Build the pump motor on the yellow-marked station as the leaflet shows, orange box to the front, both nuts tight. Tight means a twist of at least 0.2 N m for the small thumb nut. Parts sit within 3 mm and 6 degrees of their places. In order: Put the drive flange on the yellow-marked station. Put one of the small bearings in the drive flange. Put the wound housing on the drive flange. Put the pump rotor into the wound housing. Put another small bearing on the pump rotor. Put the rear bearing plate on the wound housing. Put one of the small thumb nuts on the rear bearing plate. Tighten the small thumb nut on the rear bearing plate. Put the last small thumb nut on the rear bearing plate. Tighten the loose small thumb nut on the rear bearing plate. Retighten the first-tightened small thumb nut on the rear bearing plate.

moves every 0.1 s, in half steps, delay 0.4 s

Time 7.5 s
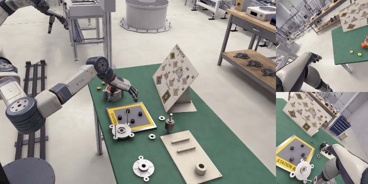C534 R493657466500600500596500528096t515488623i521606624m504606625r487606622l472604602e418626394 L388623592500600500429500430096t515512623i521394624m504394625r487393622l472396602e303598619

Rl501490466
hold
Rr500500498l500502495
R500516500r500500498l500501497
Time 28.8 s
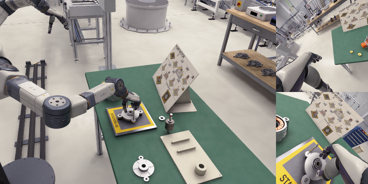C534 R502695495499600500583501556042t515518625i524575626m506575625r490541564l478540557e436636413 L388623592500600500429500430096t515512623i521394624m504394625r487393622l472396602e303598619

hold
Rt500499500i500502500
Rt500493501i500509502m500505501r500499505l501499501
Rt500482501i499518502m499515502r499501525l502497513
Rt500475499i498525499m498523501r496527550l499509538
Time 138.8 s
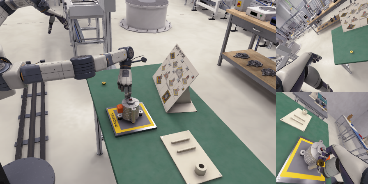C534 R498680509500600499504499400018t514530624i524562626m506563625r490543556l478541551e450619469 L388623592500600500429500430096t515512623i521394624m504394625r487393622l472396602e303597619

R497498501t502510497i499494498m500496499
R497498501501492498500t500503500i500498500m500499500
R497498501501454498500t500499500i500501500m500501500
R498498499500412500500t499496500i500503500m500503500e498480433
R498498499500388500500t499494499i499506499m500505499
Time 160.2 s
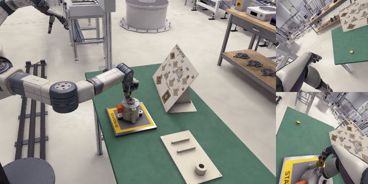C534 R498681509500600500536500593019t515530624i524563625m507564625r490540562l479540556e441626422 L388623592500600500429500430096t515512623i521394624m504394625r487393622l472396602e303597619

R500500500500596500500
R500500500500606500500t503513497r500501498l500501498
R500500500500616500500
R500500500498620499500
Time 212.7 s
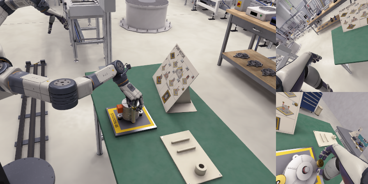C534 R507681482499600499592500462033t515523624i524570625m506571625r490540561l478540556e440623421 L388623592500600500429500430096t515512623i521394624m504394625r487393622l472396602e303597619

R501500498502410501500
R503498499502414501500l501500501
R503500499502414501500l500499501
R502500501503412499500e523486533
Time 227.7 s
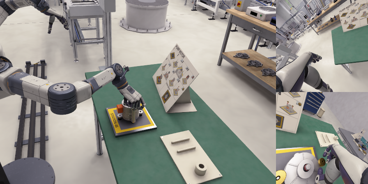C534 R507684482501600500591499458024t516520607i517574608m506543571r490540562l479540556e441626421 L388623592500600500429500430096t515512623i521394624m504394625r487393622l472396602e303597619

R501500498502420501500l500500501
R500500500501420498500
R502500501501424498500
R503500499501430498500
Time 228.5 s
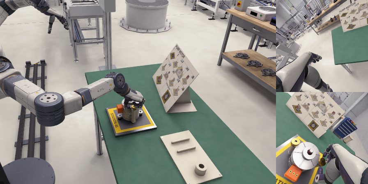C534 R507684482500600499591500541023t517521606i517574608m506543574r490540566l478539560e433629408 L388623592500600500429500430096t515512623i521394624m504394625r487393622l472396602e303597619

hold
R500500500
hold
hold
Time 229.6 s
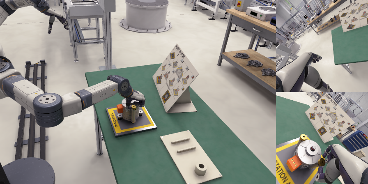C534 R508684482500600500578500563018t517524607i517570608m506543574r490540566l478539560e432630407 L388623592500600500429500430096t515512623i521394624m504394625r487393622l472396602e303597619

Rt500504500
Rt500506498i501492497m500500499r500500499l501500499
Rt501512494i503485492m500500497r500500497l501500497
Rt502518491i504480489
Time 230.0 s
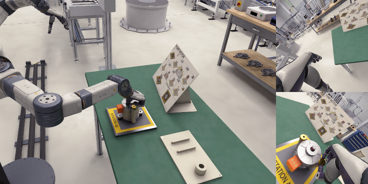C534 R508684482500600500578500563013t517527607i518565608m506543574r490540566l478539560e432630407 L388623592500600500429500430096t515512623i521394624m504394625r487393622l472396602e303597619

Rm500500497r500500497l501500497
R500500500500510500500t502520491i504480489m500500497r500500497
R497500501500528500500m500500497r500500497l500500498
R498502499500542500500m500500497r500500497l500500498
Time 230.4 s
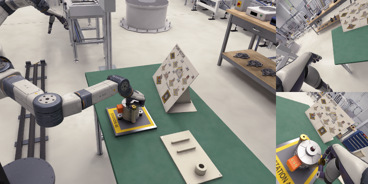C534 R508684482500600500578500563011t518528606i518564608m506543572r490540564l479539558e432630407 L388623592500600500429500430096t515512623i521394624m504394625r487393622l472396602e303597619

R500502500500548500500
R499502497500548500500t505519490m500500497r500501497l500501498
R500502496500550500500
R500502496500540500500
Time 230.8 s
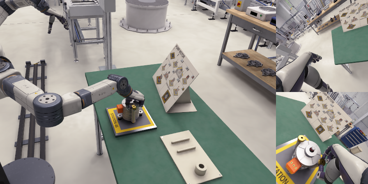C534 R507684482500600500585500553010t515529607i518564608m506543568r490540561l479540555e432630407 L388623592500600500429500430096t515512623i521394624m504394625r487393622l472396602e303597619

R500502496500524500500t509519490m500501498r499501498l500501498
hold
hold
Rt510520489m500501499r500502499
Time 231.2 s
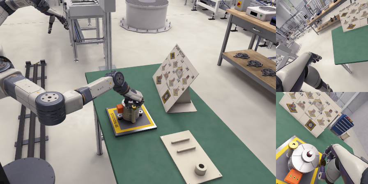C534 R507684482500600500597500524010t511529607i518564608m506543565r490541558l479540553e433629409 L388623592500600500429500430096t515512623i521394624m504394625r487393622l472396602e303597619

hold
hold
Rt506510495i502489495r500499500
Rt499500500i500499500
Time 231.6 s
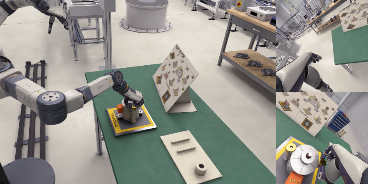C534 R507684482500600500598500518010t511529607i518564608m506544563r490542556l478541551e434629410 L388623592500600500429500430096t515512623i521394624m504394625r487393622l472396602e303597619

Rt499498500i499502500
R500502496t499495501i499504500
Rt500491500i499510499m500499503r500499502l500499501
Rt503493500i499509499m500498507r500499503l500499503
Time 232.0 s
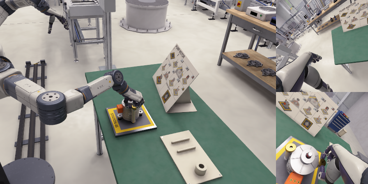C534 R507683482500600500598500518011t512529607i519564608m506545563r490542556l478541551e434629410 L388623592500600500429500430096t515512623i521394624m504394625r487393622l472396602e303597619

Rt504497499i499505499m500498507r500499507l501497504
Rt504500500m500500506r500499506l501499505
Rm500501505
Ri500499500r500500502l500500502
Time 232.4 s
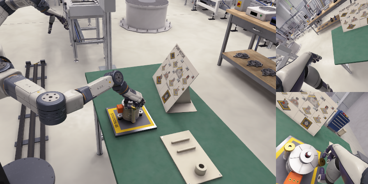C534 R507684481500600500599500517021t511522607i518571608m506544564r490541557l478541551e434629410 L388623592500600500429500430096t515512623i521394624m504394625r487393622l472396602e303597619

Rt501500499m500500502r500500502l500500502
Rr500500502
Rr500500502l500500502
hold
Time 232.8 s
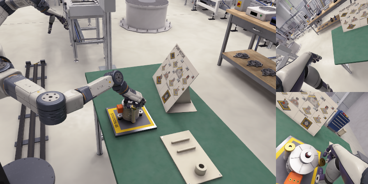C534 R507684482500600500599500517024t515520607i517574607m506544573r490540563l479539557e434629410 L388623592500600500429500430096t515512623i521394624m504394625r487393622l472396602e303597619

hold
R500480500
R498462503500496500500
R492454523500474500500
R485462544500450500500
R479476566500428500500
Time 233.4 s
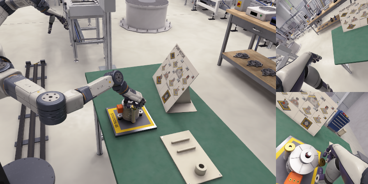C534 R507684482500600500599500517023t516520606i517573607m506544574r490540566l478539559e434629410 L388623592500600500429500430096t515512623i521394624m504394625r487393622l472396602e303597619

R478490577500414500500
R475500582500408500500
R476502580502408501500e529490543 Le500500500
R477512570502422501500
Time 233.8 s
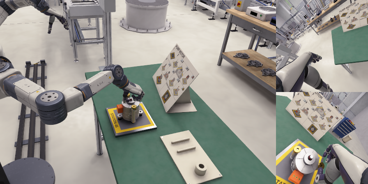C534 R505675487500600500592500539023t516520606i517573607m506544574r490540566l478539559e434629410 L388623592500600500429500430096t515512623i521394624m504394625r487393622l472396602e303597619

R483518555503440499500
R490532531500464500500
R496536511
R500534500
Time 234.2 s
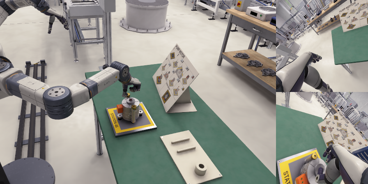C534 R500675503500600499552501585023t516520606i517573607m506544574r490540566l478539559e438628416 L388623592500600500429500430096t515512623i521394624m504394625r487393622l472396602e303597619

R500524500
R500512500
hold
R500502500
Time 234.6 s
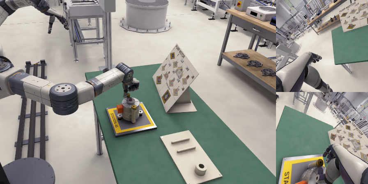C534 R498681509500600499533501595023t516520606i517573607m506544574r490540566l478539559e442628422 L388623592500600500429500430096t515512623i521394624m504394625r487393622l472396602e303597619

hold
hold
hold
hold
hold
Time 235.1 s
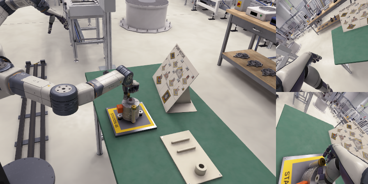C534 R498684509500600500533500594023t516520606i517573607m506544574r490540566l478539559e442629422 L388623592500600500429500430096t515512623i521394624m504394625r487393622l472396602e303597619

R500498500
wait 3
Rt501503500i500495500
hold
Rt500504500i500495500
Rt500503500i500495500
Rt500503500
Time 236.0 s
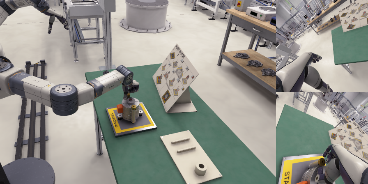C534 R499684509500600500533500594023t516520606i517573607m506544574r490540566l478539559e442629422 L388623592500600500429500430096t515512623i521394624m504394625r487393622l472396602e303597619

Ri500498500
Rt501503500i500501500
R500500500t501503500
Rt500504500
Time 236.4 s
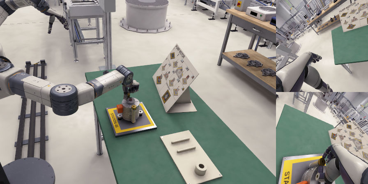C534 R499684509500600500533500594015t517525606i517567608m506543574r490540566l478539559e442629422 L388623592500600500429500430096t515512623i521394624m504394625r487393622l472396602e303597619

Rt500502499i501496498
Rt501509496i502488495m500500498r500500497l501501498
Rt502516492i503483491m500500497
R500500500500510500500t502518491i503483491m500500497r500500497l501500497
R500500500500526500500t502520491i503482491m500500497r500500497l500500498
R502500501500542500500m500500497r500500497l500500498
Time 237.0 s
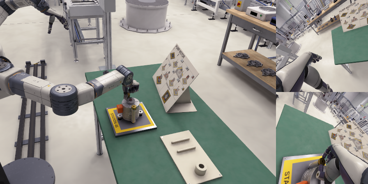C534 R499684509500600500533500594011t517529606i518566607m506543574r490540566l478539559e442629422 L388623592500600500429500430096t515512623i521394624m504394625r487393622l472396602e303597619

R502500501500548500500m500500497r500500497l500500498
R502502501501550498500m500500497r500500497l501501498
R502502501501548498500
R502502501502548501500t506520490m500500497r500501497l500501498
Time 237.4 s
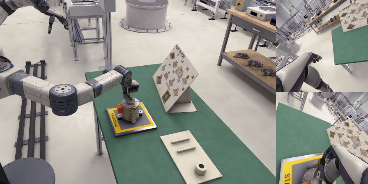C534 R498683509500600499543501590010t516529606i517565607m506544570r490540562l479540556e441629422 L388623592500600500429500430096t515512623i521394624m504394625r487393622l472396602e303597619

R502502501502550501500e502490508
R502502501500550500500
R500502500500550500500m500501498r499501499l500501499
R500502500500540500500
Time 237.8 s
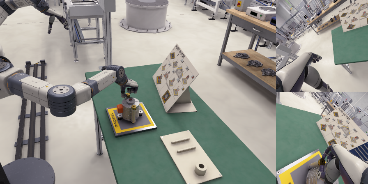C534 R498683509500600500570500571010t514529607i518565608m506544566r490540559l479541554e440628420 L388623592500600500429500430096t515512623i521394624m504394625r487393622l472396602e303597619

R502502501500522500500
Rt508520489r500502499l500500499
hold
hold
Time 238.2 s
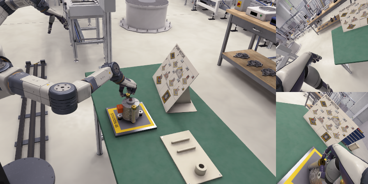C534 R498683509500600501590499545010t513529607i519564608m506544563r490541557l478542552e441627422 L388623592500600500429500430096t515512623i521394624m504394625r487393622l472396602e303597619

hold
R500502500499516502500
R500502500499530502500
R500502500500538500500t509520489
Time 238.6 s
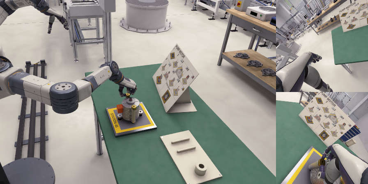C534 R498683509501600500592499540010t513529606i519564608m506545563r490543556l478542551e442627423 L388623592500600500429500430096t515512623i521394624m504394625r487393622l472396602e303597619

R500502500500536500500
R500502500500524500500
hold
hold
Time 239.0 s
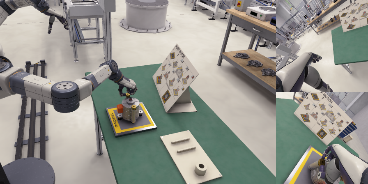C534 R498683509500600500596500528010t513529607i519564608m506545563r490543556l478542551e443627424 L388623592500600500429500430096t515512623i521394624m504394625r487393622l472396602e303597619

hold
R500502500499516502500
R500502500499532502500
R500502500500540500500t509520489i502483491
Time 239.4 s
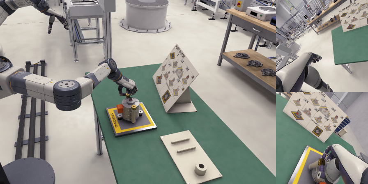C534 R498683509500600500599499515010t514529607i519565608m506545563r490543556l478542551e444627427 L388623592500600500429500430096t515512623i521394624m504394625r487393622l472396602e303597619

R500502500500538500500
R500502500498526499500
hold
hold
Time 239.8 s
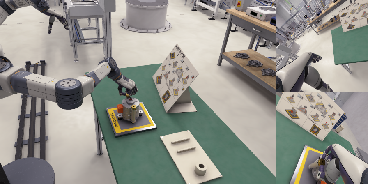C534 R498683509500600500600500502011t514529607i518565608m506545563r490543556l478542551e445626429 L388623592500600500429500430096t515512623i521394624m504394625r487393622l472396602e303597619

hold
hold
hold
R501502503502516501500e504490514
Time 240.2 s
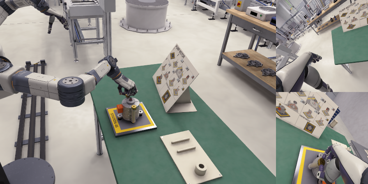C534 R498683508501600500599499488010t516529606i517565608m506545563r490543556l478542551e446626432 L388622592500600500429500430096t515512623i521394624m504394625r487393622l472396602e303597619

R500502504502530501500
R500502504500538500500
R500502504499536502500
R500502504499524502500
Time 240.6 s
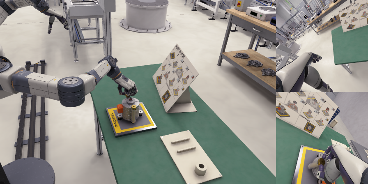C534 R498683508500600500599500487010t516529606i518565608m506545563r490543556l478542551e446626432 L388622591500600500429500430096t515512623i521394624m504394625r487393622l472396602e303597619

hold
R501502503500504500500
Rt510520489
hold
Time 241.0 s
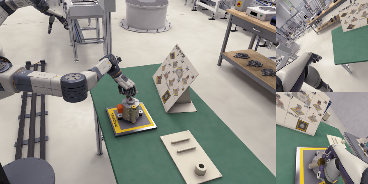C534 R498683508500600500594500465010t515529606i518565608m506545563r490543556l478542551e448625438 L388622592500600500429500430096t515512623i521394624m504394625r487393622l472396602e303598619

hold
R502502505500518500500
R502502505500538500500
R502502508500548500500
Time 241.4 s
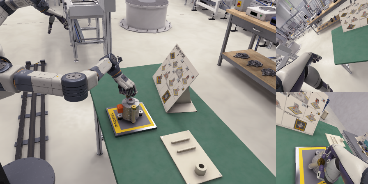C534 R498683508500600500593500463010t516529606i518565608m506545563r490543556l478542551e448625439 L388622592500600500429500430096t515512623i521394624m504394625r487393622l472396602e303598619

R504502509500546500500
R504502509500530500500
hold
hold
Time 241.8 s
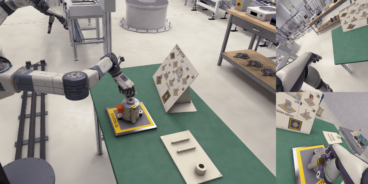C534 R497683508500600500586500449010t517529606i518564608m506545563r490543556l478542551e449625441 L388622591500600500429500430096t515512623i521394624m504394625r487393622l472396602e303598619

R503502506500502500500
hold
hold
Rt507516493i502487494
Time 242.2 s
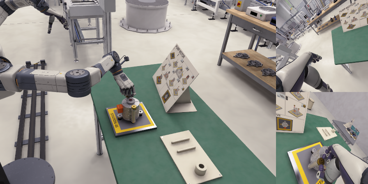C534 R497683508500600500576500435010t517529606i518564608m506545563r490543556l478542551e450626447 L388622591500600500429500430096t515512623i521394624m504394625r487393622l472396602e303598619

Rt502506498i500495498
Rt500499500i500501500
Rt500496500i500503500
Rt499494500i500505500
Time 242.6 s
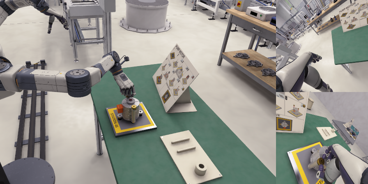C534 R497683508500600500576500435010t517529606i518564608m506545563r490543556l478542551e450626447 L388622591500600500429500430096t515512623i521394624m504394625r487393622l472396602e303598619

Rt499491500i499509499m500499505r500498504l500498504
Rt500494500m500498507r500499503l500499503
Rt500497500i499503500m500499508r500498507l501498506
R501500498500496500500m500500506r500499504l501500503
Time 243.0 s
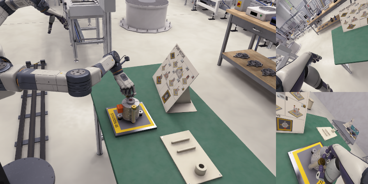C534 R498683509500600500575500434014t517527606i518567608m506545563r490543556l478542551e450626448 L388623592500600500429500430096t515512623i521394624m504394625r487393622l472396602e303598619

R503500499500480500500m500501504r500500504l500500503
R503500499500458500500r500500502l500500502e493494464
R500500500500438500500r500500502
R501500498500426500500m500500501r500500502
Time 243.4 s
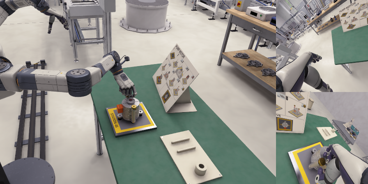C534 R498683509500600500576500435024t516520606i517574607m506543571r490541562l478540556e450626448 L388623592500600500429500430096t515512623i521394624m504394625r487393622l472396602e303598619

R501500498500420500500r500500502l501500501
R501500498502418501500r500499501
R500500500502418501500
R501500498503420499500e476502448
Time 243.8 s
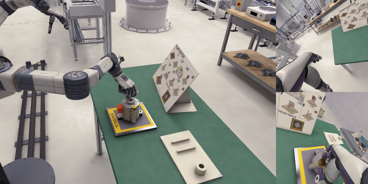C534 R498684509500600499592500462024t516520606i516574608m506544574r490541565l478540558e449625442 L388623592500600500429500430096t515512623i521394624m504394625r487393622l472396602e303597619

R502500501501424498500
R502500501501430498500
R502500501502444501500
R503498499502458501500
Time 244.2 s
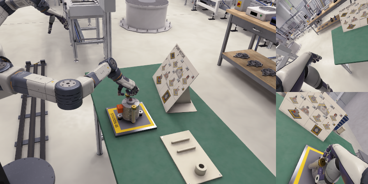C534 R498684509499600499599501517024t516520606i516574608m506544574r490540566l479540559e445627428 L388623592500600500429500430096t515512623i521394624m504394625r487393622l472396602e303597619

R501498498502476501500
hold
hold
hold
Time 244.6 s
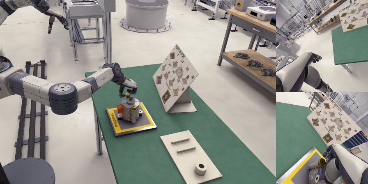C534 R498684509500600500582500557024t516520606i516574608m506544574r490540566l479540559e441627421 L388623592500600500429500430096t515512623i521394624m504394625r487393622l472396602e303597619

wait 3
R500502500
hold
R500502500
hold
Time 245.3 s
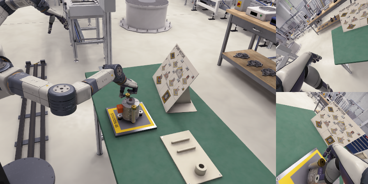C534 R498683509500600500578500563024t516520606i516574608m506544574r490540566l479540559e441627420 L388623592500600500429500430096t515512623i521394624m504394625r487393622l472396602e303597619

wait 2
Rt501504500i501495500
hold
Rt501505500i501495500
Ri500495500
Ri500495500
Rt500502500i500495500
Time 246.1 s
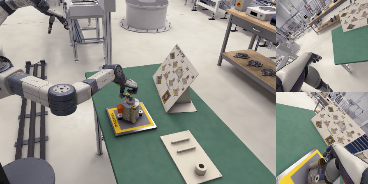C534 R498684509500600500578500563022t516521606i517572608m506544574r490540566l479540559e441627420 L388623592500600500429500430096t515512623i521394624m504394625r487393622l472396602e303597619

Rt500503500i500499500
Rt500503500i500501500
Rt500502499i501496498
Rt501509496i502488494m500500497r500501498l500500498
